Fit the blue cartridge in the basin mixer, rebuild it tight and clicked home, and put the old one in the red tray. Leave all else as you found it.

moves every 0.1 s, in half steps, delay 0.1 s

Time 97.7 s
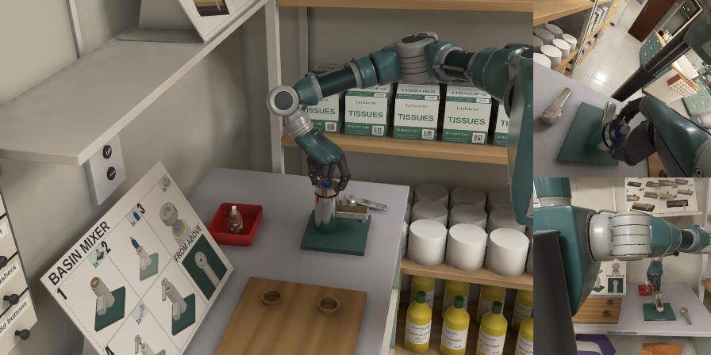C529 R528676576500600500586500449045t515516624i524575625m506576625r490543556l478542551e580609595

R500508497501550501500
R501510496501584501500
R503510494501608501500e571502527
R503510494501622501500e592496531
R504510496501626501500t503527494e602492529
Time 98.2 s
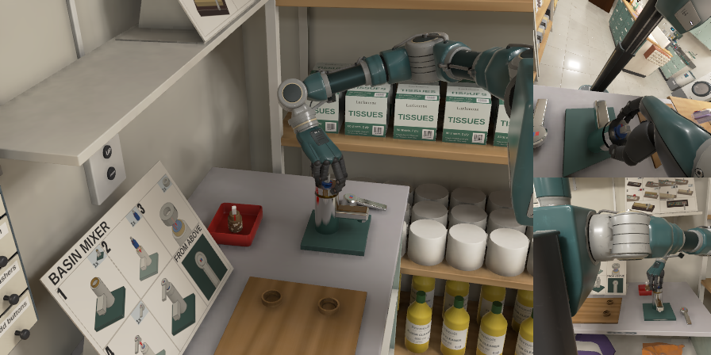C529 R528676576500600500551500414045t515515624i524575625m507575624r490543556l478542551e589610598

R503510497501626501500e609486525
R500510500501624501500e605482518
R500508500501616501500e595480511
R500508500501608501500
R501508499501596501500
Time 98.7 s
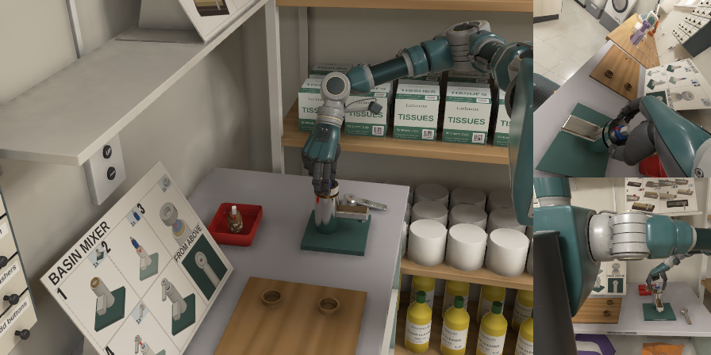C529 R527676575500600501451501413045t516515624i524575625m507575624r490543556l478542551e613606603

R501508499501582501500
R501508499500572500500
R501508499500568500500
R501508499500568500500
R501508499500568500500
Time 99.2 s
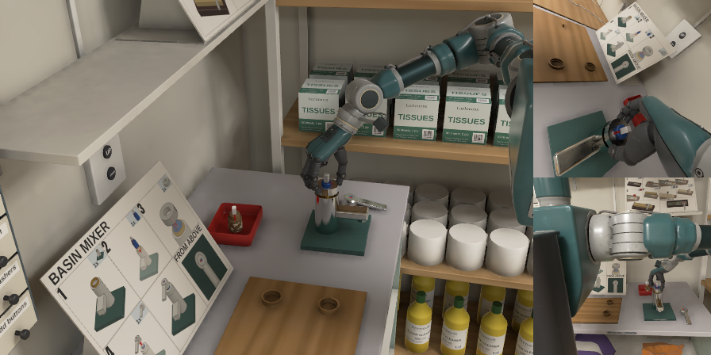C529 R527677575500600500406500465045t516515624i524575625m507575624r490543556l478542551e624603603

R501508499500568500500
R501508499500572500500
R500508500500582500500
R500508500500594500500
R499508501500608500500
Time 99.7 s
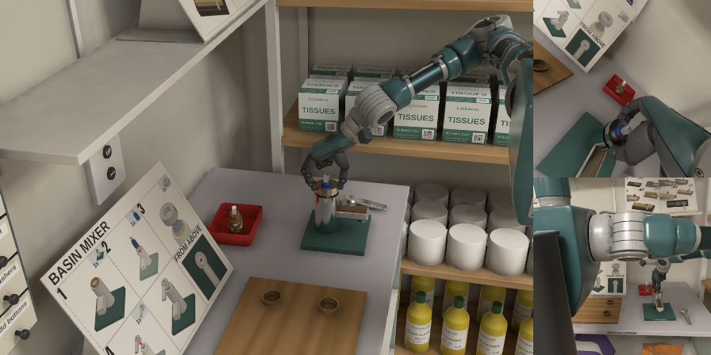C529 R527677575500600500403499524045t513516624i524574625m507576624r490543556l478542551e623605603

R500508503500618500500t508527494m498487497e406538490
R504508504499626499500e394540483
R506506506500628497500t512527494i498491498m498486497e392542476
R511506505500606497500e418538476
R516506504501568496500t515528494m498484496
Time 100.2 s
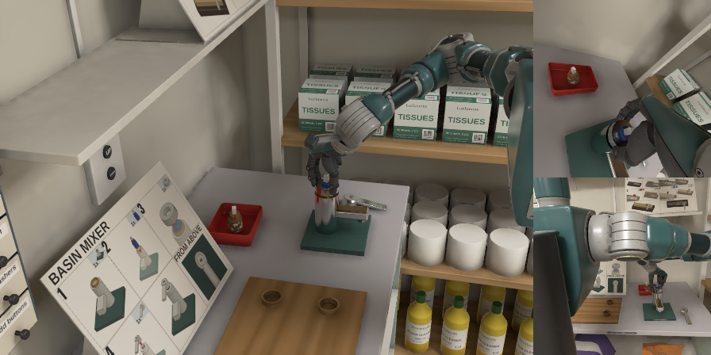C529 R525677575498600499464500593043t508516624i525571625m507577625r490543556l478542551e601614601

R508498497500492500500t511527493i497490498m498480494 B500500500
Rt498522494i498490498m498483496
hold
Rt494522494i498490497m500483496
hold
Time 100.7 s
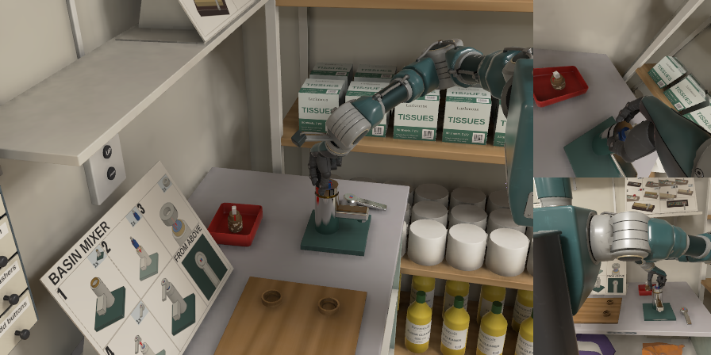C529 R524677575497600500475500597033t524524624i525568625m506576625r490543556l478542551e598615600

R510500498500502497500t496517496i498492498m500486497
R513500498t498506499i500497500m499494499
R516500498t500499500i501500500m499500500
R518500498500502494500t500499500i500501500m499501500
R521500501500504492500t499498500i499501500m499501500
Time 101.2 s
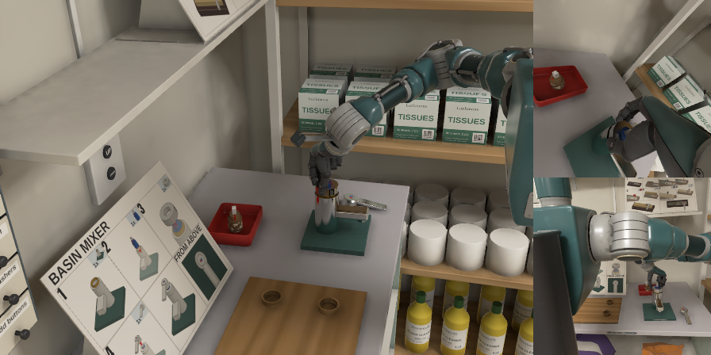C529 R525677575497600500476499597035t524523624i525569625m507578626r490543556l478542551e598615600

R523502503t499498499i498501499m500501499
R525502502501500496500t498494500i498503499m500502499r500500501l500500501
R521502501500480497500t494487500i497510499m500508499r500498503l500498504
R510502498500454497500t489488501i498510500l500499503
R501502499500420500500t489490500i497508500m500504500r500498506l500499504
